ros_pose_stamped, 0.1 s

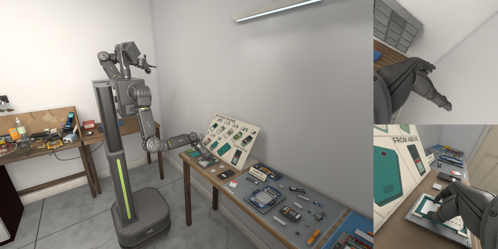R 443 -415 785, 47 -1 -88, -2 -100 0, 13, tips 13 22 105, 13 57 106, 5 37 57, -8 34 50, -18 34 45. L 420 445 1371, 96 17 -22, 23 -92 31, 81, tips 13 10 103, 18 -89 104, 3 -90 105, -11 -90 102, -24 -88 86. Base. Camera -243 -1222 1439, 49 80 -35, 84 -53 -3
right_pose: {position: {x: 0.4425, y: -0.4147, z: 0.7848}, orientation: {x: 0.971, y: -0.010, z: 0.240, w: 0.002}}
right_gripper: {position: 0.0127}
right_thumb: {thumb_x: 0.0126, thumb_y: 0.0219, thumb_z: 0.1045}
right_index: {index_x: 0.0132, index_y: 0.0575, index_z: 0.1056}
right_middle: {middle_x: 0.0054, middle_y: 0.0369, middle_z: 0.0565}
right_ring: {ring_x: -0.0081, ring_y: 0.0345, ring_z: 0.0502}
right_little: {little_x: -0.0179, little_y: 0.0340, little_z: 0.0454}
left_pose: {position: {x: 0.4196, y: 0.4451, z: 1.3712}, orientation: {x: 0.757, y: 0.191, z: 0.623, w: 0.045}}
left_gripper: {position: 0.0806}
left_thumb: {thumb_x: 0.0127, thumb_y: 0.0103, thumb_z: 0.1033}
left_index: {index_x: 0.0177, index_y: -0.0890, index_z: 0.1043}
left_middle: {middle_x: 0.0033, middle_y: -0.0895, middle_z: 0.1053}
left_ring: {ring_x: -0.0105, ring_y: -0.0901, ring_z: 0.1021}
left_little: {little_x: -0.0236, little_y: -0.0879, little_z: 0.0857}
base: {forward: 0.0000, left: 0.0000, turn_left: 0.000}

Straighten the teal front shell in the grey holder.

right_pose: {position: {x: 0.4429, y: -0.4151, z: 0.7835}, orientation: {x: 0.971, y: -0.010, z: 0.240, w: 0.002}}
right_gripper: {position: 0.0000}
right_thumb: {thumb_x: 0.0136, thumb_y: 0.0270, thumb_z: 0.1035}
right_index: {index_x: 0.0135, index_y: 0.0525, index_z: 0.1046}
right_middle: {middle_x: 0.0054, middle_y: 0.0367, middle_z: 0.0562}
right_ring: {ring_x: -0.0082, ring_y: 0.0344, ring_z: 0.0502}
right_little: {little_x: -0.0175, little_y: 0.0340, little_z: 0.0449}
left_pose: {position: {x: 0.4197, y: 0.4450, z: 1.3712}, orientation: {x: 0.757, y: 0.191, z: 0.623, w: 0.045}}
base: {forward: 0.0000, left: -0.0002, turn_left: 0.000}
